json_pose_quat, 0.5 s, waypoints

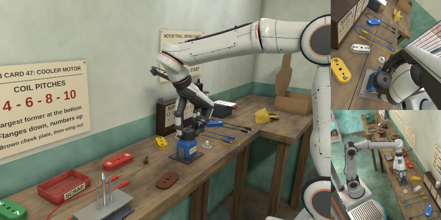R 474 -231 101, 6 11 -99, -56 -82 -13, 49, tips 21 30 176, 34 101 178, 9 100 177, -14 57 86, -30 57 77. Camera 267 637 448, 31 -91 -29, -94 -33 2
{"arm": {"position": [0.474, -0.231, 0.101], "rotation": [0.062, -0.954, 0.292, -0.015], "gripper": 0.049, "thumb": [0.021, 0.030, 0.176], "index": [0.034, 0.101, 0.178], "middle": [0.009, 0.100, 0.177], "ring": [-0.014, 0.057, 0.086], "little": [-0.030, 0.057, 0.077]}}

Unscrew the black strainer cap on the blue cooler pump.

{"arm": {"position": [0.476, -0.231, 0.103], "rotation": [0.060, -0.979, -0.196, 0.009], "gripper": 0.034, "thumb": [0.025, 0.072, 0.164], "index": [0.031, 0.078, 0.172], "middle": [0.008, 0.082, 0.171], "ring": [-0.015, 0.058, 0.080], "little": [-0.030, 0.059, 0.073]}}
